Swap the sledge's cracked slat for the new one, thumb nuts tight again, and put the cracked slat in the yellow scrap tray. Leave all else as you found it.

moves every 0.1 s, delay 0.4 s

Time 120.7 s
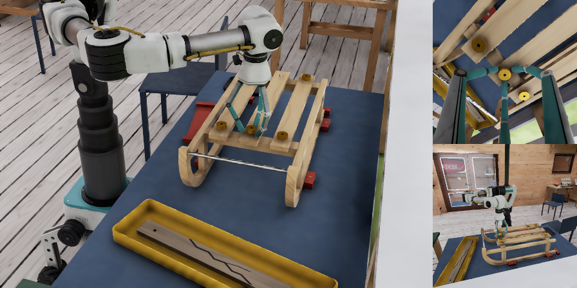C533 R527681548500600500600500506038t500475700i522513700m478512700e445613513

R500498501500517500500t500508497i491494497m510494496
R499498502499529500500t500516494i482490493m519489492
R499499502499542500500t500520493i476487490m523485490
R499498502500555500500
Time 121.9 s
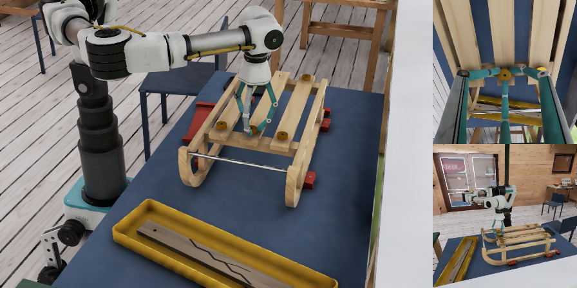C533 R527681548500600500546500411023t500482699i516509699m485510699e445612514

R499498501500574499500i477488491m522484491
R499498501500574499500
R499498501500575500500
R499498502500575500500m522484490
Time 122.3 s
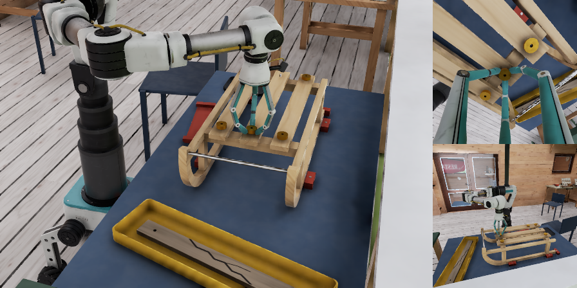C533 R527681548500600500466500406023t500482699i516509699m485510699e445611514

R500498502500575500500e502498501
R499498502500574500500t500519493i476486489m524483489
R499498502500574500500t500518494i477487490m522484490
R499498502500574500500
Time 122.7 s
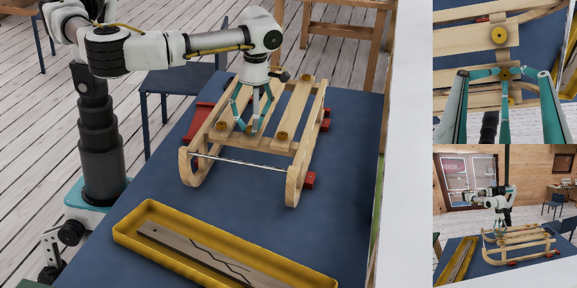C533 R527681548500600500404500470023t500482699i516509699m484510699e445611513

R499498502500575500500t500521493i474486489m525482489
R500498502500575500500t500523491i471484486m528481486e501496501
R500498502500575500500t500521493i474486489m525483489
R500498502500574500500t500519494i476487490m522484490
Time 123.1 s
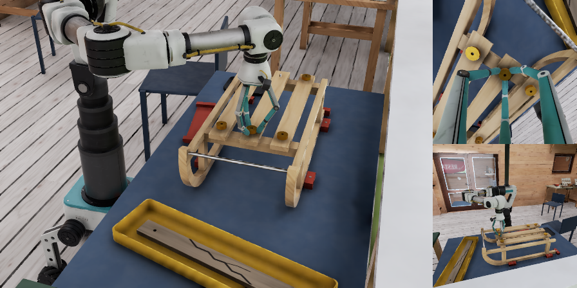C533 R527681548500600500413500550023t500482699i516509699m485509699e445610513

R499498502500574500500m523483489
R500498502500574500500t500522492i472485488m526482488
R500498501500574500500t500525490i469483485m529480485
R500498501500571500500t500523491i471485487m527481487
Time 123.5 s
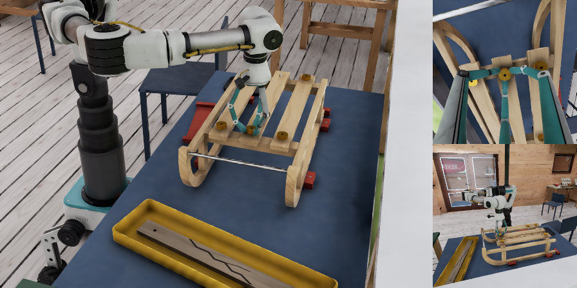C533 R527681548500600500478500597023t500482699i516509699m485509699e445609514

R500498501500565500500t500525491i469484486m529480486e500498500
R499498502500546500500t500526490i468482484m531479484
R500498502500526500500
hold
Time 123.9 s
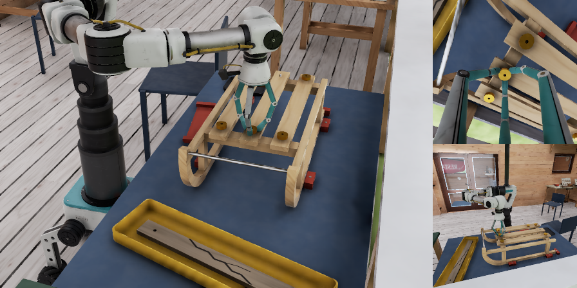C533 R527681548500600500555500583023t500482698i516509699m485509699e445609514

hold
hold
hold
R499498501500496500500t500513496i484491494m516489494
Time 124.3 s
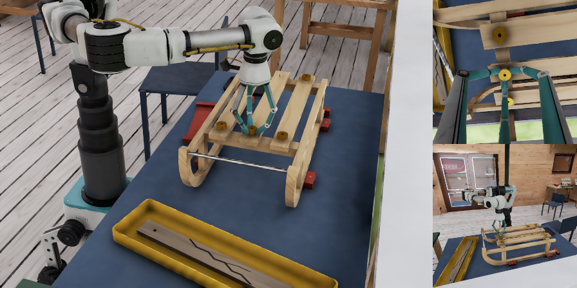C533 R527681548500600500584500555023t500482698i515509698m485509699e445608514

R499498501500491500500t500501500i500500501m500500501
R499498501500478500500t500499500i501500500m499501500
R499498501500464500500t500499500i501501500m499501500
R499499501500448500500t500499499i502500499m499501499
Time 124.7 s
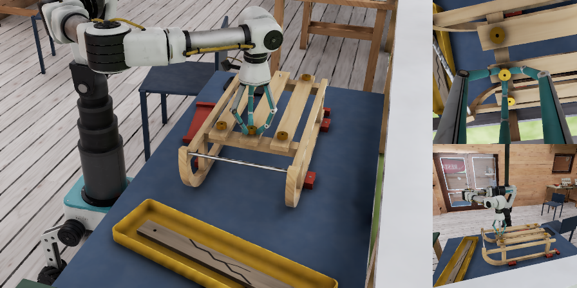C533 R527681548500600500583500556024t500481699i515509699m484508699e445608514

R499499501500436500500t500498499i502501499m499501499
R499499501500429500500t500497500i503501500m498502500e500501500
R499499501500426500500t500498500m497502500
R500498502500425500500t500499501i502501501
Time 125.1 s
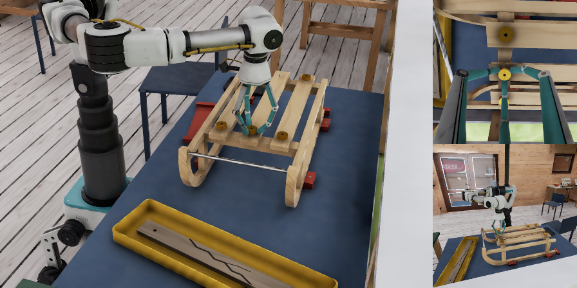C533 R527681548500600500561500579029t500479699i517510699m482510699e445609514

R499498502500425499500t500499501
R500499501500425499500i502501501
R499499501500425499500t500499500i501501500m499501500
R499499501499424500500
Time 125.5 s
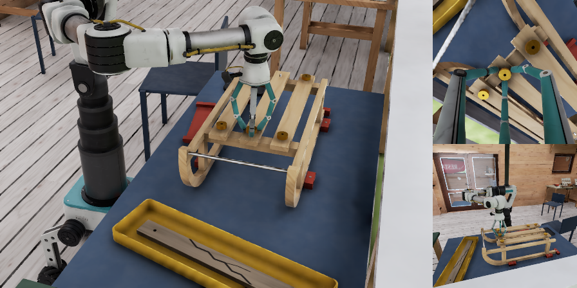C533 R527681548500600500476499597035t500476699i520512699m479512699e445609514

R499499501499424500500e500500500
R499498501499424500500
R499498501500425500500
R499498501500425500500
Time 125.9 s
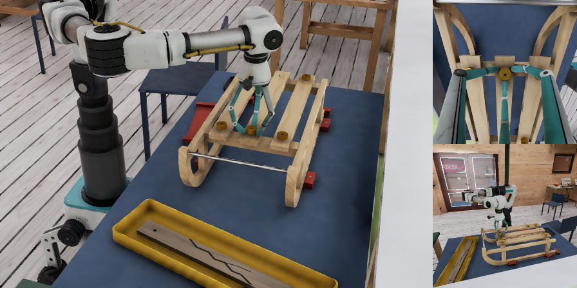C533 R527681548500600500418500557037t500475699i522512699m478513699e445610514

R499499501500425500500
R499499501500424500500
R499498502500424500500e498501499
R499498502500424500500
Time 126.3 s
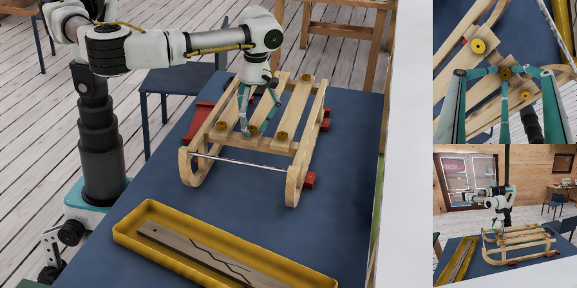C533 R527681548500600500403500477038t500475699i522513699m478513699e445610514

R499498502500425500500
R499499501500425500500
R499499501500425500500
R500499501500424500500
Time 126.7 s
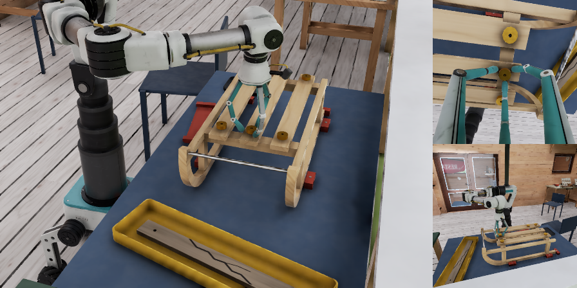C533 R527681548500600500452500412038t500475699i522513699m478513699e445611514

R500499502500424500500e500501500
R500499501500424500500
R499499501500425500500
R499498501500425500500
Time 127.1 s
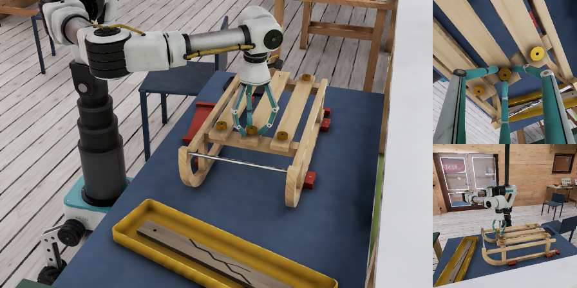C533 R527681548500600500533500406038t500475699i522513699m478513699e445612513

R499498501500429500500
R499498501500448500500
hold
hold
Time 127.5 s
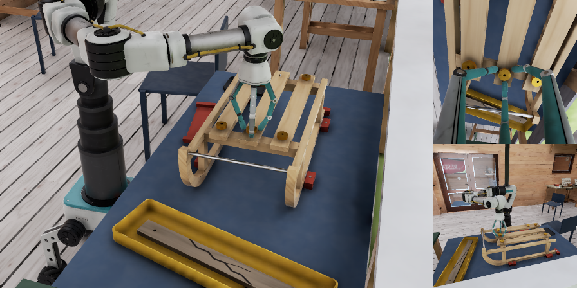C533 R527681548500600500592500461038t500475699i522513699m478513699e445612513

hold
hold
hold
Rt500504500i496498500m504498500
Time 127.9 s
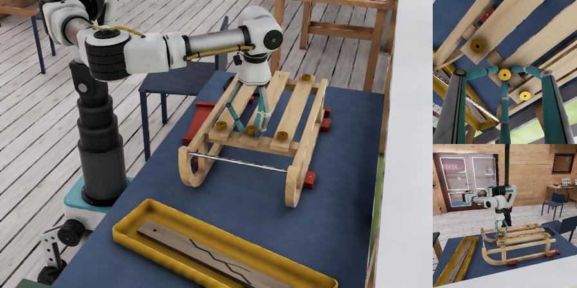C533 R527681548500600500600500505038t500475699i522513699m478513699e445613513

R499499502500501500500m508495500
R499499502500503500500t500504500i496498500m503498500
R500499502500506500500t500504500i496498500m503498500
R500499502500511500500t500504500i496498500m499500500
R500499501499517500500t500504499i495497498m506496498
R499499501499529500500t500514495i482490493m519489493e500497500
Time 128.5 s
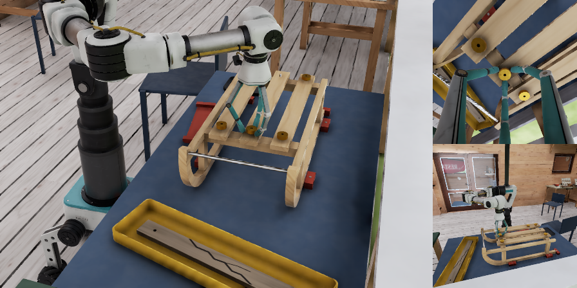C533 R527681548500600500600500505028t500479699i518511699m483510699e445613513

R499499501500542500500t500519493i477487490m525486490
R499498501500555500500m523486490
R499498501500565500500m522486491
R500498502500571500500i477488490
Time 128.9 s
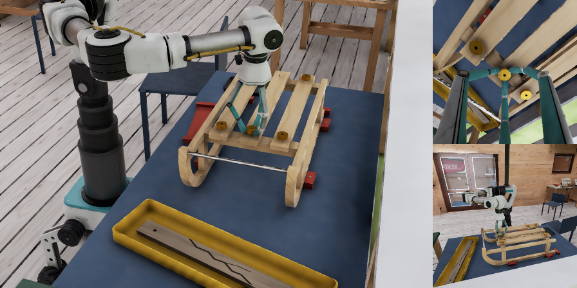C533 R527681548500600500599500488025t500481699i516509699m484509699e445613514

R500498502500573500500
R499498502500574500500e500499500
R499498501500574500500
R499498501499574500500
